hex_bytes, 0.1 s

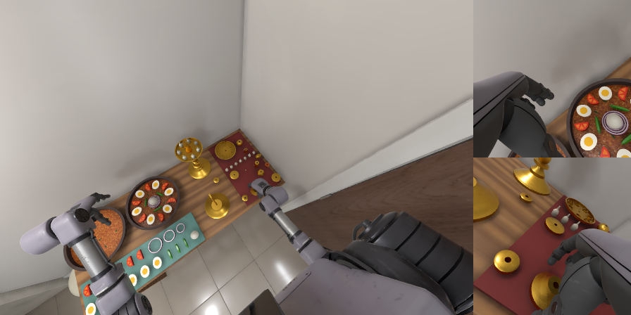R 108 928 218, -4 100 -2, -61 -1 79, 45, tips 15 5 124, 24 88 126, 5 44 75, -11 40 67, -27 38 60. L -538 681 82, 7 100 -4, 47 -7 -88, 96, tips 15 12 123, 26 -105 124, 5 -106 125, -16 -106 122, -40 -102 103. Base. Camera 1784, 0 90 43, 100 0 0

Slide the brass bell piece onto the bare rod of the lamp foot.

7FF80181A800800800860800800800800800800800800800800800800800800800800800800800800800000800800800800800800800800800800800800800800800800800800
